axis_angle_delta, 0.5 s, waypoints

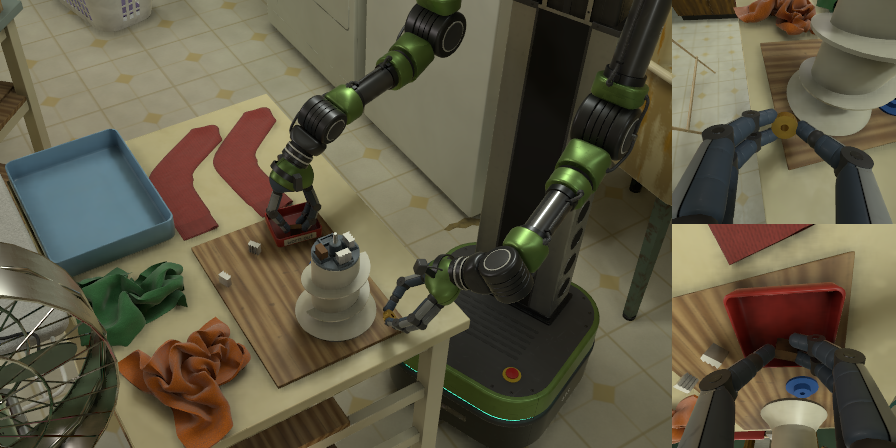R 514 -261 40, 15 15 -98, -86 50 -6, 17, tips 0 -18 146, 12 14 146, -12 18 147. L 607 56 65, 59 -48 -64, -63 -77 0, 18, tips 0 20 145, 12 -16 147, -12 -13 146. Base. Camera 1493 619 1309, -56 -44 -70, -62 79 0

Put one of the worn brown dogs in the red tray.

right position: -0.1 0.0 -0.2; rotation: -0.53 0.44 0.73 0.1; gripper: 0.0; thumb: 0.0 1.0 -0.4; index: 0.0 -0.6 -0.2; middle: 0.0 -1.0 -0.3
left position: 0.0 0.0 0.0; rotation: 0.77 0.55 0.32 0.1; gripper: 0.2; thumb: 0.0 -0.7 -0.2; index: 0.0 0.6 -0.2; middle: 0.0 0.5 -0.1
base: 0.0 0.0 0.0
